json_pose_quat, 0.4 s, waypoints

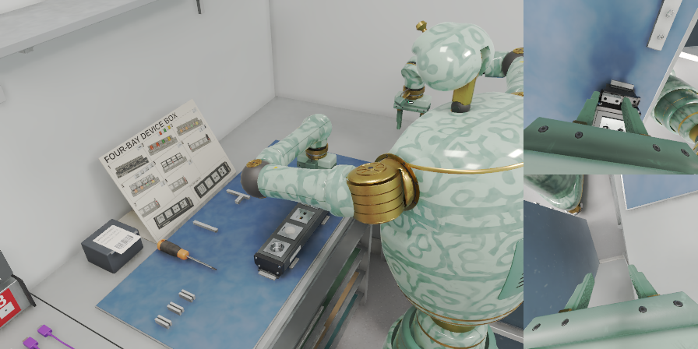R 499 -356 118, 0 -1 -100, 90 43 0, 61. L 481 69 67, -1 0 -100, -90 -44 0, 40. Base. Camera -416 778 904, 72 -41 -56, -54 -84 -8
{"right": {"position": [0.499, -0.356, 0.118], "rotation": [0.001, 0.535, 0.845, -0.004], "gripper": 0.061}, "left": {"position": [0.481, 0.069, 0.067], "rotation": [0.001, 0.849, -0.528, -0.003], "gripper": 0.040}, "base": [0.000, 0.000, 0.000]}

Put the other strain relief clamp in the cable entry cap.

{"right": {"position": [0.499, -0.356, 0.119]}, "left": {"position": [0.495, 0.084, 0.096], "rotation": [0.001, 0.884, -0.468, -0.003]}}
